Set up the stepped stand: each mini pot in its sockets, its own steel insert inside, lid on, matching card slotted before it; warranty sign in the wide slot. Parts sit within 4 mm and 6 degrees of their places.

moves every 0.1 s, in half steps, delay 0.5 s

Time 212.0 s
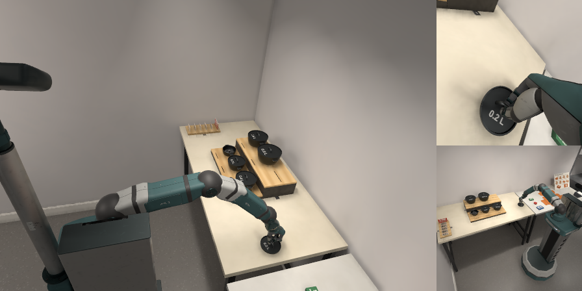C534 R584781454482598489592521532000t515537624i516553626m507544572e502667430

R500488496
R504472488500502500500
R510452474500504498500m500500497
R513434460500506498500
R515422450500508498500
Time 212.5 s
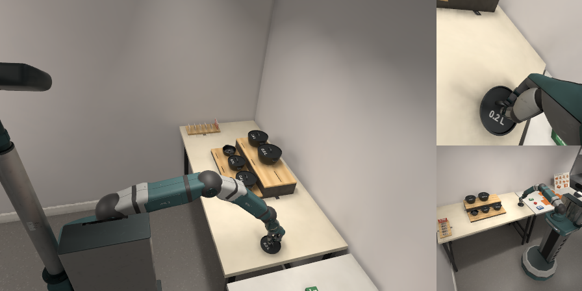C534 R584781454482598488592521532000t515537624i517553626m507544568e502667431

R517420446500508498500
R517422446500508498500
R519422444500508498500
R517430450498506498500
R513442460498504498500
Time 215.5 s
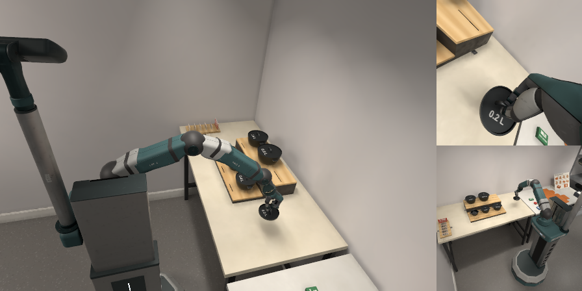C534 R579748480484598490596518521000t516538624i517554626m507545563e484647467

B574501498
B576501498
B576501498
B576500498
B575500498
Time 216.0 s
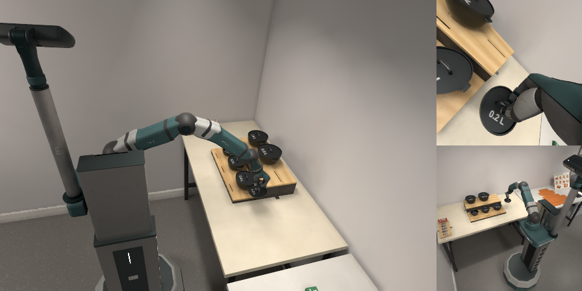C534 R569748516484598490596518522000t516538624i517554626m507545563e474647503

B574500499
Rt503511496 B573500500
B572500499
B570500500
B567500500
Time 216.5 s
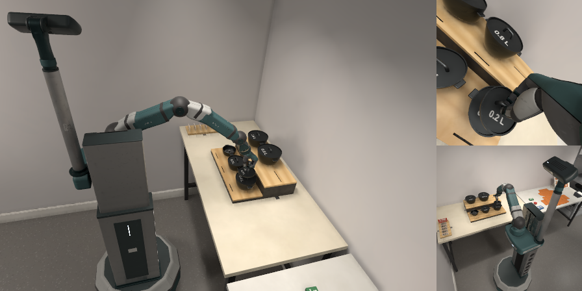C534 R558747555484598490596518521000t516538624i517554626m507545563e463647542

B565500500
B562500500
B558500500
B554500500
B551500500
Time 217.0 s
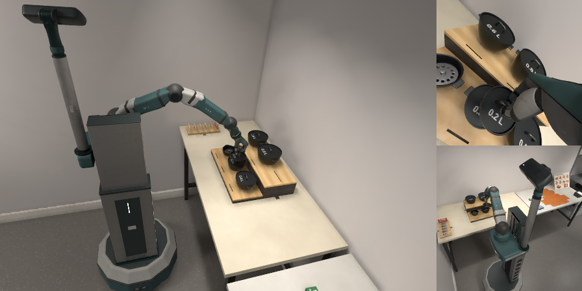C534 R547747592484598490596518521000t517538624i517554626m507545563e453647579

B547500500
B542500500
Rt500511496 B537500500
B533500500
B528500500
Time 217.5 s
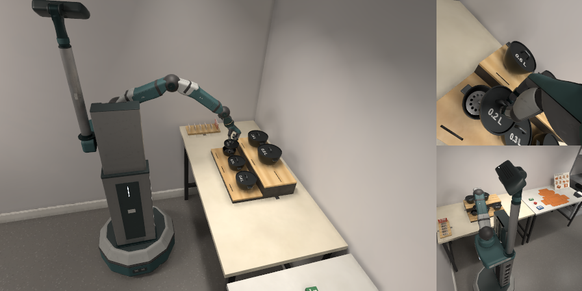C534 R539747624484598490596518521000t517538624i517554626m507545563e444647610

B523500500
B518500500
B513500500
B507500500
hold
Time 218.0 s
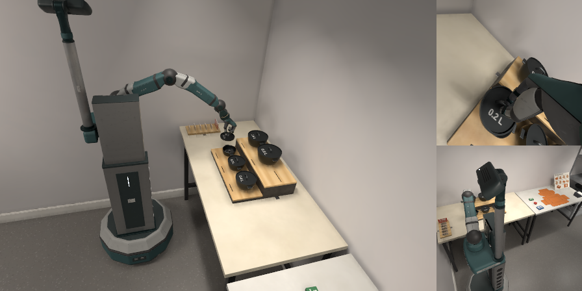C534 R533747645484598490596518521000t517538624i517554626m507545563e438647632

hold
hold
hold
R506508478500502498500 B500500500
R515518450500506498500
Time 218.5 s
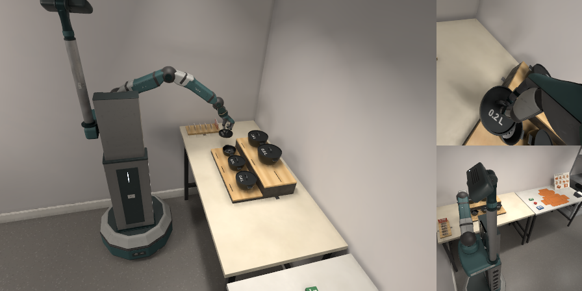C534 R531747653484598490596518521000t516538624i517554626m507545563e436647640

R523530426498508496500
R526534415498510496500
R523532422498510496500
R519522438498508496500
R509512464
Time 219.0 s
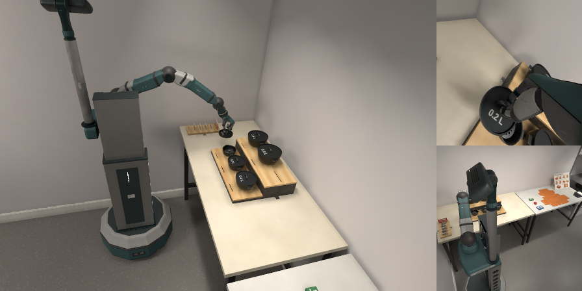C534 R531748651484598490596517521000t516538624i517554626m507545563e436647639

hold
hold
hold
R500506498498496496500
R502518498496494494500
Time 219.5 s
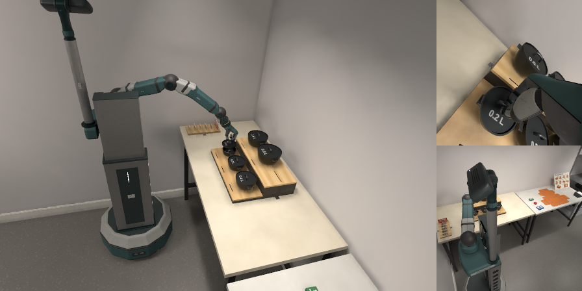C534 R537757632486599490598515512000t516538624i517554626m507545563e440656631

R502522500496494496500
R500518500
R498514500
R498512500
R500506500
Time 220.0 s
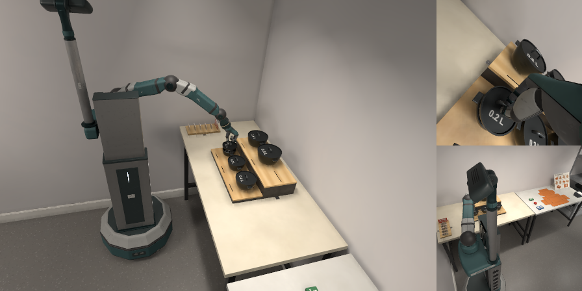C534 R538758630488599489598514513000t516538624i517554626m507545563e440656630

hold
hold
Rt501508497i501493497
Rt500503499i500497499
Rt500499500i500501500
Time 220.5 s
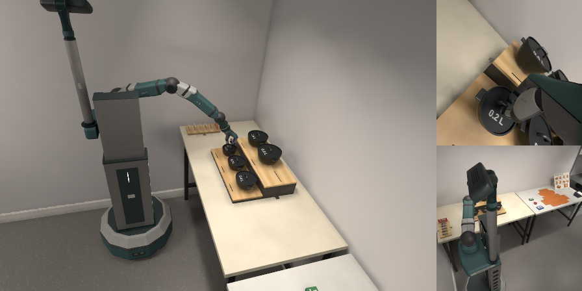C534 R538763630489599487598513515000t516538624i517554626m507545563e441659630

R500496502t500497500i500503500
R500482506500500502500t500495500i500505500
R500466514502502506500t500492500i499510499m500498503
R497456536504504514500i498509499m500499504
R491456554506506522500t500498500i499504499m500499507
R491460556506506524500i499500500
R493466548504506520500
R494480526502504512500t499501500m499500502
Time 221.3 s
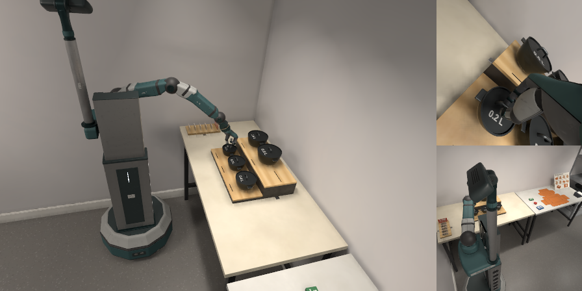C534 R538762631489599487598513515002t516535624i517557626m507545563e441659630

Rm499500502
Rm500500502
Rm500500502
Rm500500502
hold
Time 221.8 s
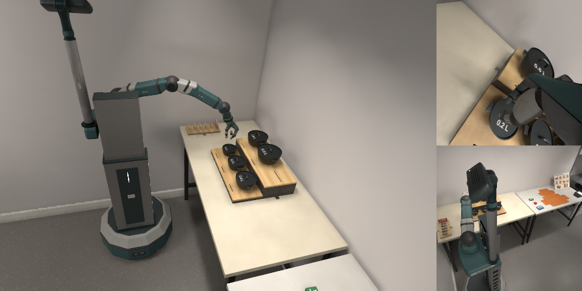C534 R536751643473596493595528512009t516530624i515564625m507543570e441659635

B498500500
B491500500
B481500500
B471500500
B462500501
R500500500 B454500501
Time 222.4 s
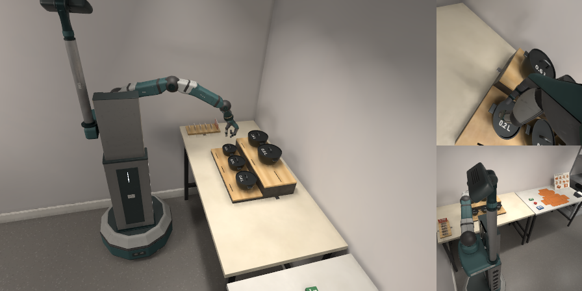C534 R535750644471595494595530511008t515530624i515564625m506543573e441659636

B447500500
B440500500
B435500500
B432500500
B431500500
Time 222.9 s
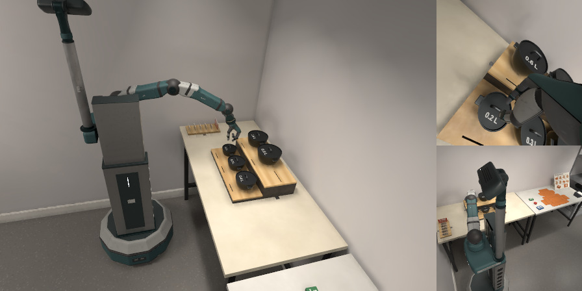C534 R539750630471595494595530511008t515530624i515564625m506543574e444659624

B431500501
B432500501
B435500500
B439500500
B444500500
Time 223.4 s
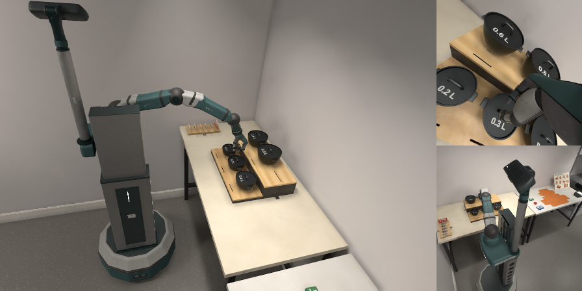C534 R548750598471595494595530511008t515530624i515564625m506543574e453659593

B452500500
B460500500
B469500500
B478500500
B488500500
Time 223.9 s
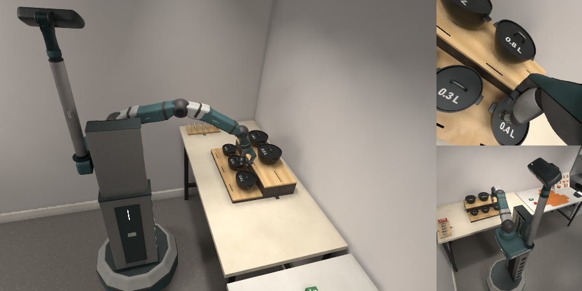C534 R557750564471595494595530511008t515530624i515564625m506543574e462659559

hold
hold
hold
hold
hold
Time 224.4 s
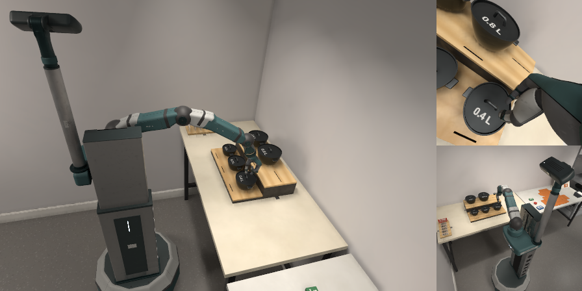C534 R562750547471595494595530512008t515530624i515564625m506543574e467660540

hold
hold
R496508514502502506500
R493518528502506512500
R492532526502506510500
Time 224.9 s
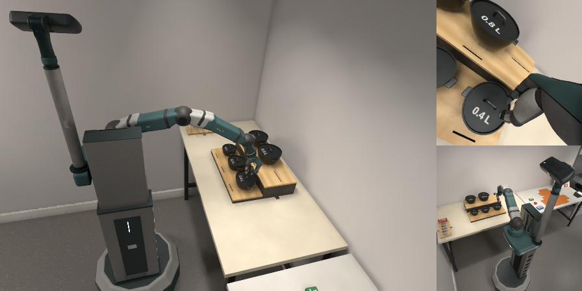C534 R562750547471595494595530512008t515530624i515564625m506543574e468659539

R492540514
R490538504500500502500
R490528500
R494516500
hold
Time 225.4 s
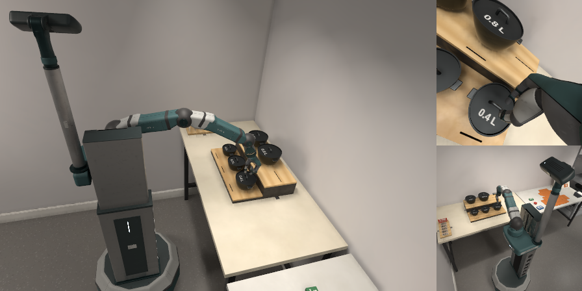C534 R561753551466594495593535509008t515531624i515564625m506543574e469663541

hold
Rt500504500i500496500
hold
Rt500504500i500496500
Rt500504500i500496500
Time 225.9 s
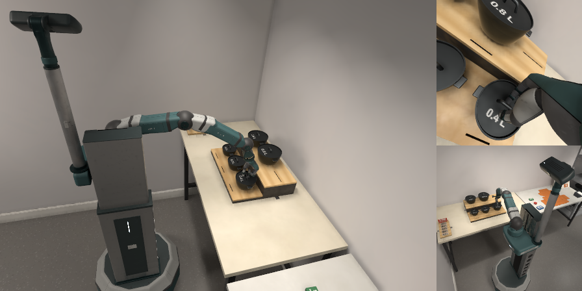C534 R559760552464593496593536509008t515531624i515564625m506543574e469667541

Ri501496500
Rt500503500i500499500
Rt500504500m500500501
hold
Rt500504500
Rt500504500
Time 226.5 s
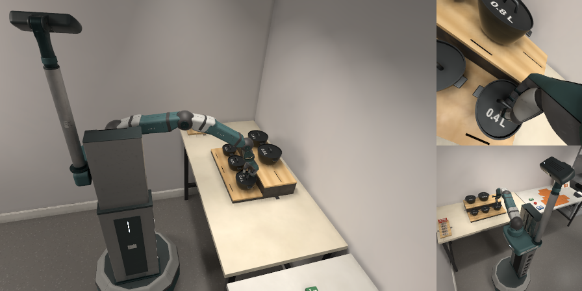C534 R559760552464593496593536509001t515535624i516559625m506543574e469667541

Rt500501499i501496499
Rt500505498i501492498m500500498
Rt501509496i502488496m500500497
Rm500500497
Rt501510496m500500497
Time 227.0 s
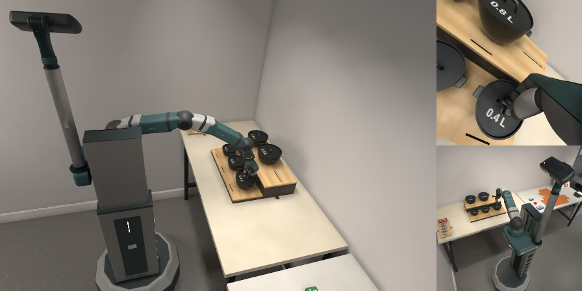C534 R559760552464593496593536509000t515540624i516559626m506543575e469667541

Rm500500497
Rt501509497m500500497
Rm500500497
hold
Rm500500497
R500496500
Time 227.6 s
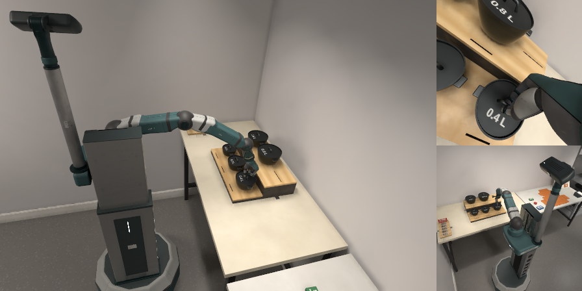C534 R559761552464593496593536509000t515541623i516557625m506543571e469667541

R500484500500496498500m500500497
R498472502498492496500
R498466502498488494500
R498466502496486492500m500501498
R500478502
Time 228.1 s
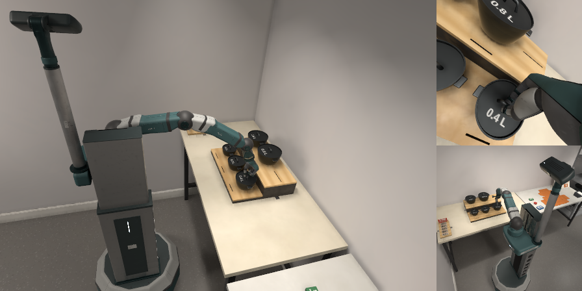C534 R559761552464593496593536509000t515541624i516557625m506544566e469667541

hold
R500496500500500500500
hold
R498498500
R500510498500500498500
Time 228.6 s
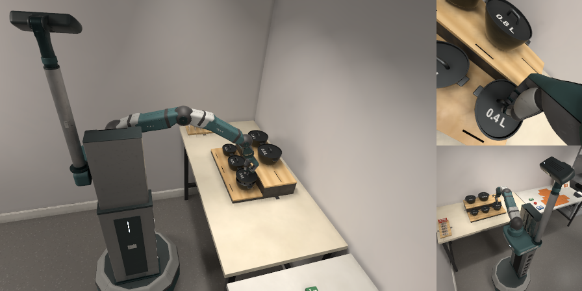C534 R559754552469595491593532517000t515541624i516557625m507544563e468660542

R500520498500502496500
R500522498
R498516498
R498512500500500498500
R500510500
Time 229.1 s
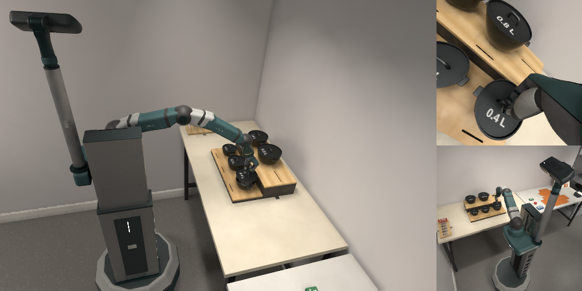C534 R559754552469595491593532517000t515541624i516557625m507545563e468660542

hold
hold
hold
R498500500t501507498i501493498
R498498500t500502499i500497499
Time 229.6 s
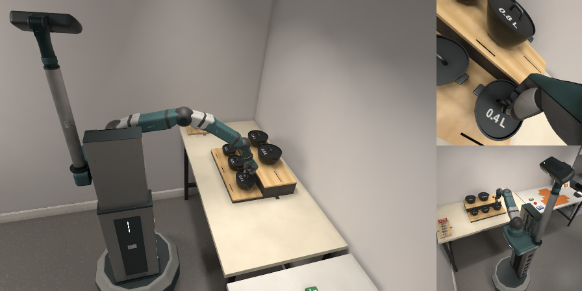C534 R559760552471595491594530516000t515541624i516557625m507545563e468662542

Rt500499500i500501500
R500496500t500496500i500503500
R504484502t500495500i500505500
R506472502t500491500i499506499m500499505
R504468502i499505500m500499504
R502470502i499501500m500499508
R500480500
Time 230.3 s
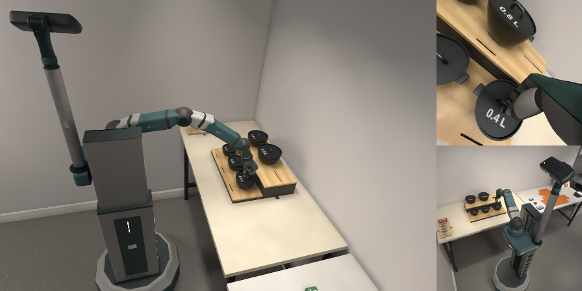C534 R559761552471595491594530516000t515540624i516558625m507545563e468662542

Ri500498500m500501504
Rt500500501m500500502
Rm500500502
hold
Rt500495501i500506502m499501505
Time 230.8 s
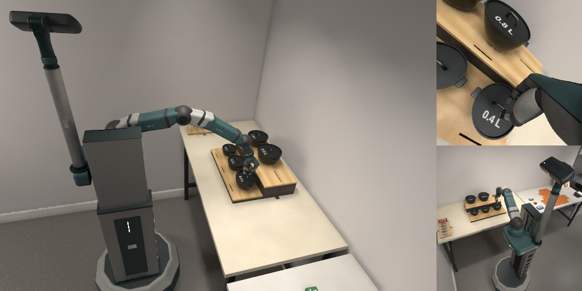C534 R560754552472595491594529516008t515531624i515565625m507543568e467659542

Rt500483502i499520503m498505523
Rt500468501i502528501m497526544
Rt500464498i505530498m499551545
Rt500473496i504523496m500551527
Ri504514497m500534508
Rm500518500
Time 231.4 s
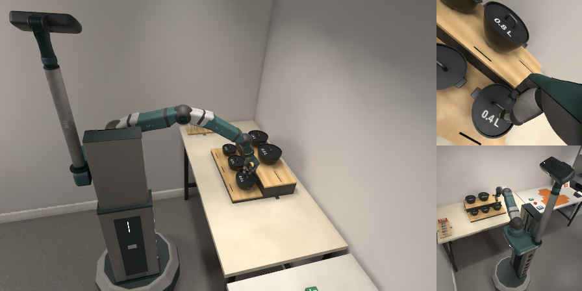C534 R560753552471595491594530516009t515530625i515565626m506543574e467659542

Rm499510499
R496498504t500505501i500495501m500493500
R482492518502502496500t500511501i500486501m500488500
R465486535504504492500t500515501i500486501m500488500
R443486553508506488500t500513500i500489500m500488500
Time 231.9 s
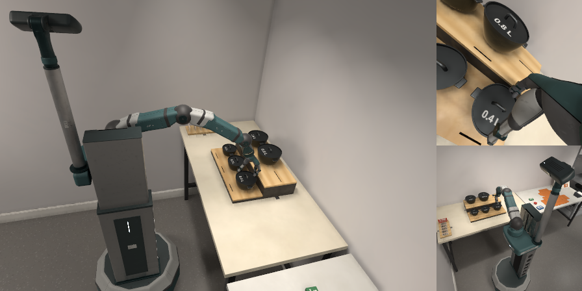C534 R560753552471595491594530516095t515489624i520603625m505597626e467659542

R425494569510506486500t500512500i500490500m500488500
R417502576512506484500t500513500i500489500m500488500
R417506578514506484500t500513500i500490500m500488500
R419508578516506486500t500511500i500489500m500488500
R419510580516504486500t500510500i500488500m500488500
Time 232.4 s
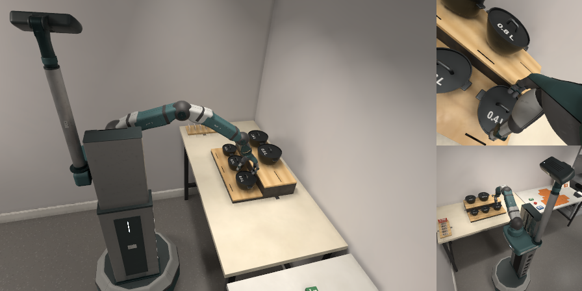C534 R556752556474596493595527516079t515498624i521592626m504593625e465652543

R419512580518502488500t500509500i500487500m500488500
R417512578518502488500t500510500i500488500m500495500
R417512578520500488500t500510500i500493500m500495500
R419514580520498490500t500501499i500497499
R419516580522498490500t501505498i500494498m500495499
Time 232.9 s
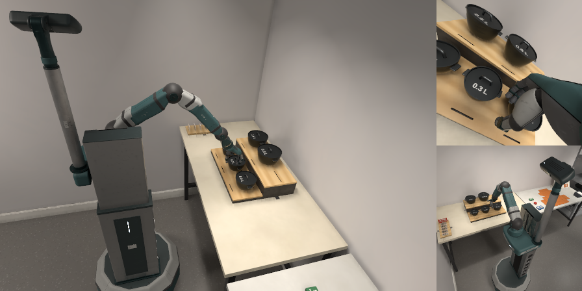C534 R536752575489599506599510512043t515517624i521577626m504574625e454635551

R419516580522496492500t500501500i500498500m500499500
R419516580524496492500t500506499i500497499m500499499
R419518580524494494500t501508499i500496499m500499499
R419520578524494494500t500499500i500501500m500499500
R423520575526492496500t500501500i500500501m500499500
